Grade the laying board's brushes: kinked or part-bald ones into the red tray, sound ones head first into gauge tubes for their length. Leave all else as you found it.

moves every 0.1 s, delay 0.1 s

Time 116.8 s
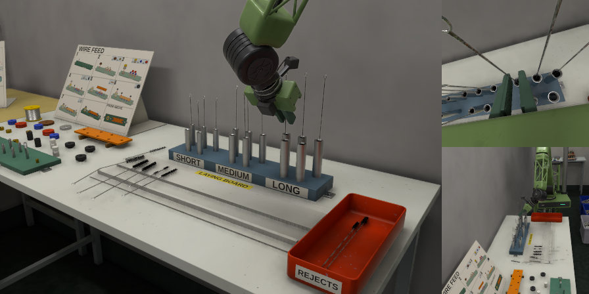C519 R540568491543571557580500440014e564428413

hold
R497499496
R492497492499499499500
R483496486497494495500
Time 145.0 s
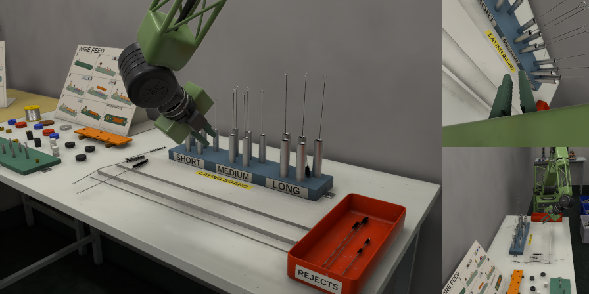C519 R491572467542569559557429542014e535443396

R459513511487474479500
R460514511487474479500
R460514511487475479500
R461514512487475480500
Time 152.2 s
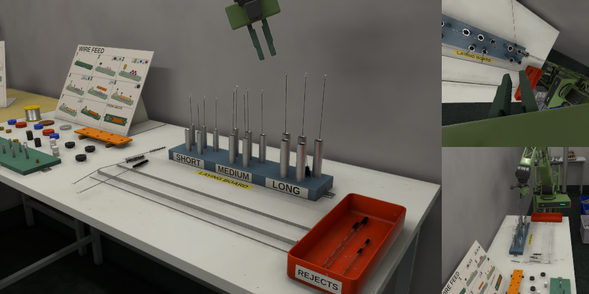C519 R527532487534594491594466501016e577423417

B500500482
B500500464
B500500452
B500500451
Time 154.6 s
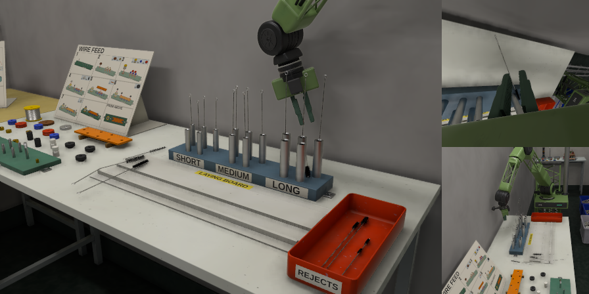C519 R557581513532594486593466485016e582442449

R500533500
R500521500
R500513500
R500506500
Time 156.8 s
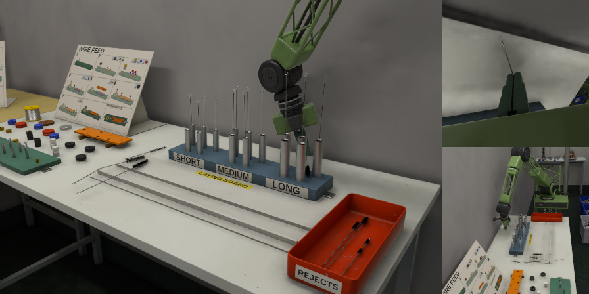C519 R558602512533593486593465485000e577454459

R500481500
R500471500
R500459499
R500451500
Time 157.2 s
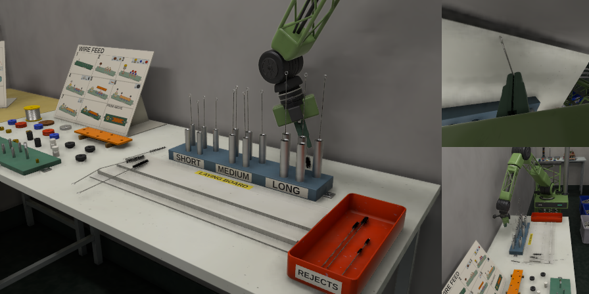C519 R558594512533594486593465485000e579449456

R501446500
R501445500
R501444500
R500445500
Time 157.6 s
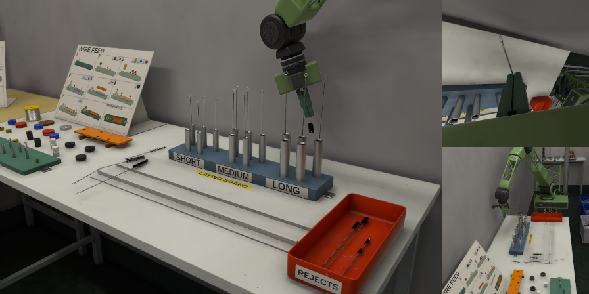C519 R558571512532594486593466485000e585438446

R500445500
R500445500
R500447498501500499500
R500451495502501498500
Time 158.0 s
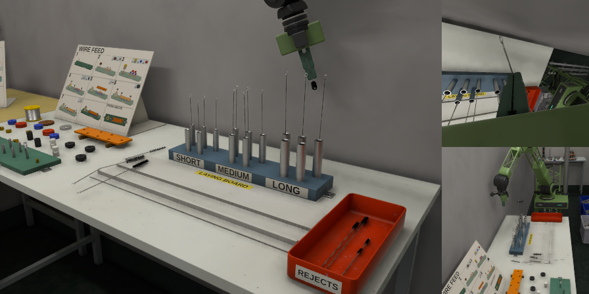C519 R558546512532594486593466485000e591428437

R497460487506504496500
R495471478511506492500
R492482466517509488500
R489491458521511485500
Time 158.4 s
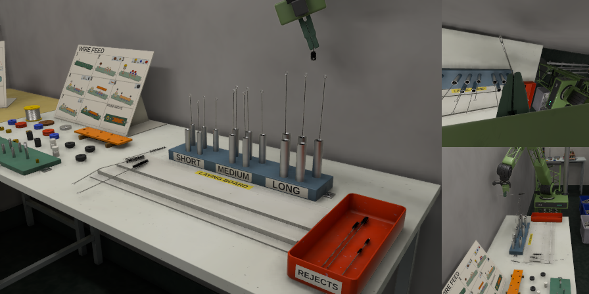C519 R557529507538592493589461477000e592421426

R488495454523512484500
R488496454523513484500
R490496455523513484500
R491496458523513484500
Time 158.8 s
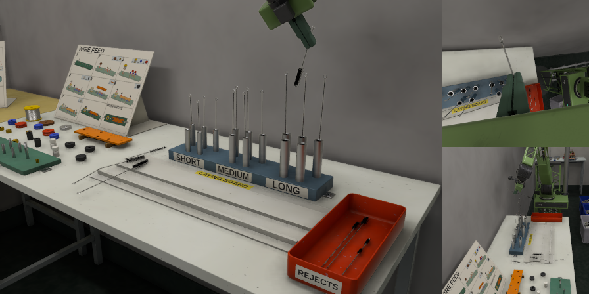C519 R552526487559579513572455448000e584416409

R494498467524514483500
R497500478524514483500
R500503489524514483500
R504503495525514483500
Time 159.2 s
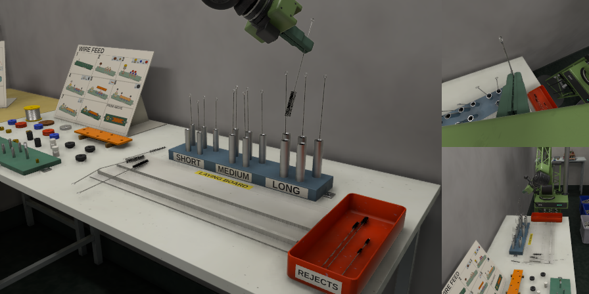C519 R549525473581554523548463421000e571420403

R504505499524514483500
R504505498523513483500
R503505498520511486500
R502505498516508489500
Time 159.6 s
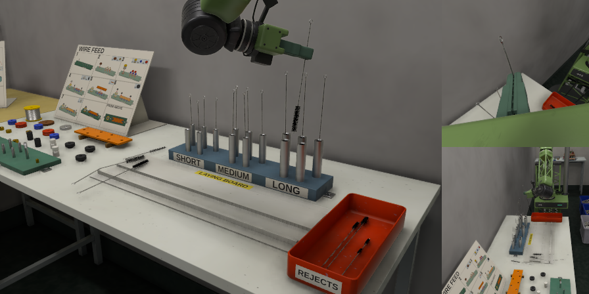C519 R550526471595523519523486404000e558431411

R501504499510505493500
R501504499505503496500
hold
hold
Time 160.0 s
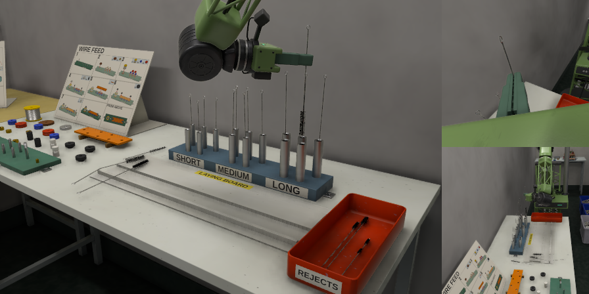C519 R551528471599509514514500401000e552438416

hold
R500503500
R500507500
R500512500
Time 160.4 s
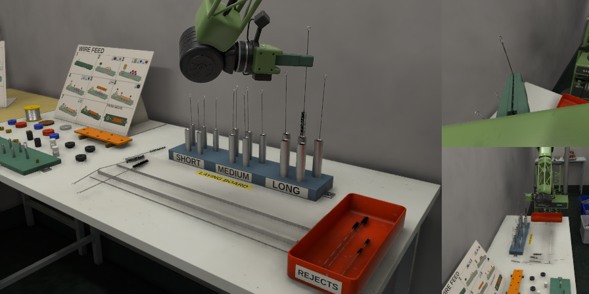C519 R551529471599508513513500401000e552438416

R500517500
R499527500
R499536500500501501500
R500539500
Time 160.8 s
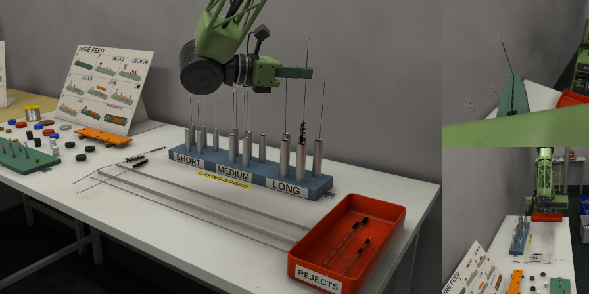C519 R551537471599508513513500401000e548443419

R501537500500500500500
R500528500
R499518500500500501510
R500509500500500501508
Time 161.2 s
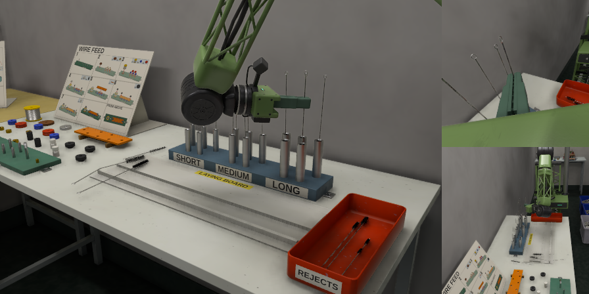C519 R551552471599508513513500401000e541452424

hold
hold
hold
R500500500
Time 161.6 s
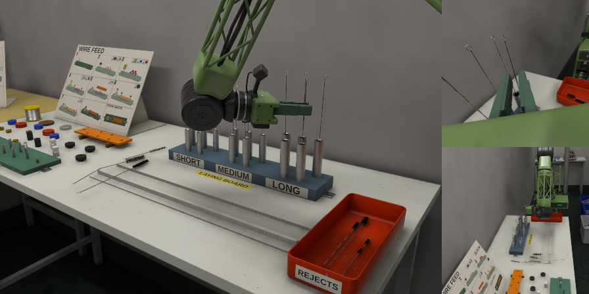C519 R551554471599509513513500401014e541453424

hold
hold
R495499500
R487498499498499499500
R475499500493497495500
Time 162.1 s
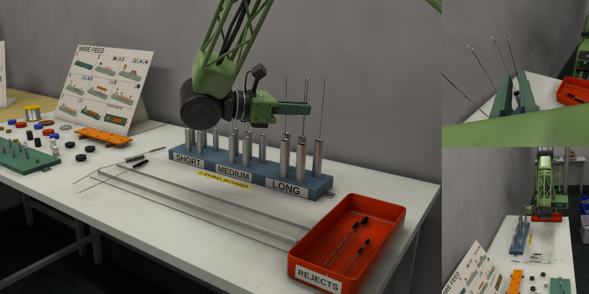C519 R549554471599509513513500401014e540453424

R464501502488494491500
R456504505480489486500
R453506506473486482500
R453507508470485480500
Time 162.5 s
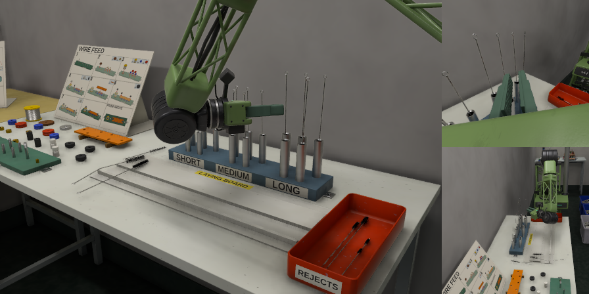C519 R533555472597498524523473406014e531461421

R454508509470484479500
R455509509470484479500
R455511509470484479500
R455512510469483479500
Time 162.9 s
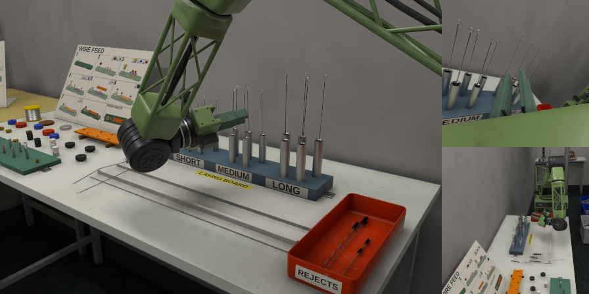C519 R513559476586488549526428436014e519472415

R455514509468483479500
R454516509468483479500
R452517509468483479500
R453518508468483479500
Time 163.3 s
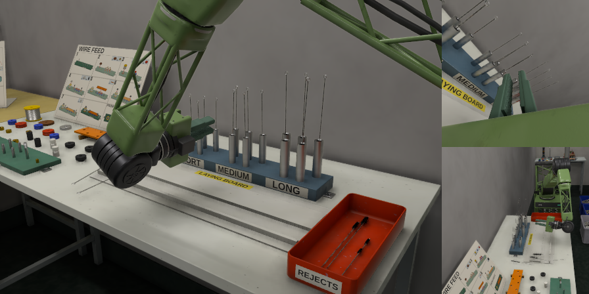C519 R493565481568494573510402483014e513476407

R454519508468483479500
R455519507469483479500
R456520506469483480500
R458520504470484481500
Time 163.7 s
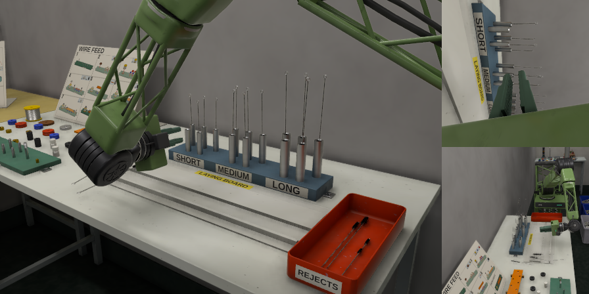C519 R473573484550514586478407528014e510476402

R462518503472485482500
R464519503474486483500
R465518503475487484500
R467518502475487485500
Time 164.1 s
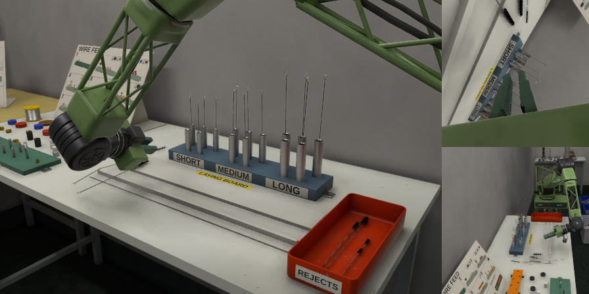C519 R457581486539538584447434554014e509477401

R469517501476487485500
R470517501476488485500
R471518500477488485500
R473518500478488486500
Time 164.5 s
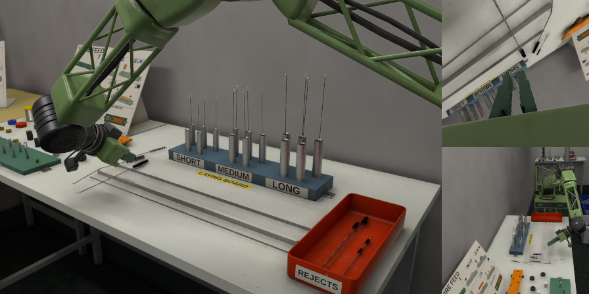C519 R443589486536559573426471561014e507483404

R477517500481490488500
R485513501485493491500
R492508500491495494500
hold
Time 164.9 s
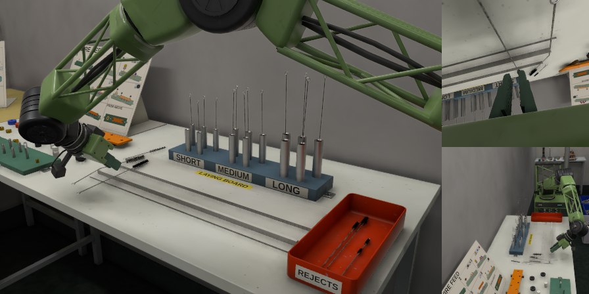C519 R434595487538570560416498554014e503493408

hold
R500499500
hold
R500503500
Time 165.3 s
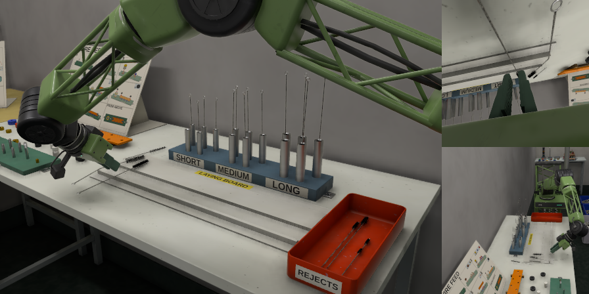C519 R434596486538571560415500553014e503494408

R500509500
R499514500500501500500
R499517500
R499514500
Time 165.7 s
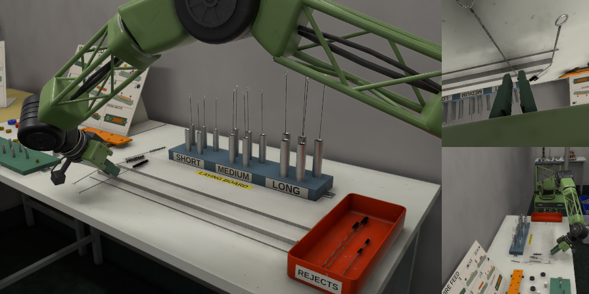C519 R434600486538571560416500554014e502497409

R500508500
R500503500500500500486
hold
hold
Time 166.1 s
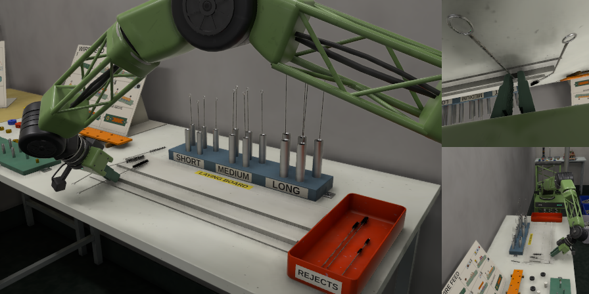C519 R434603486538571560416500554006e501499409

hold
hold
hold
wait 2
R501496499
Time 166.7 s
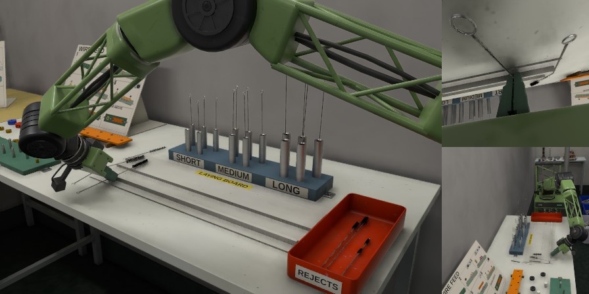C519 R434603486538571560416500554000e501499409

R503490499
R511481498502503503500
R522473497505509508500
R532467496508515513500
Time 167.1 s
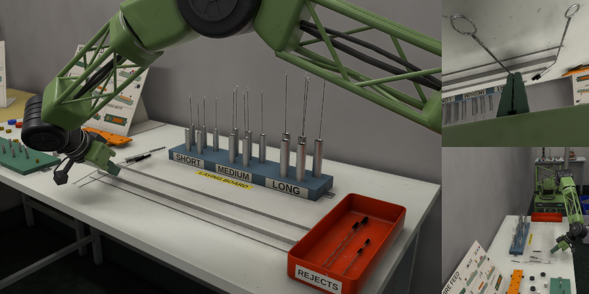C519 R437598486538570560418496557000e503495409

R538467495511521518500
R540469495513525520500
R540470495513527521500
R539474495513527521500
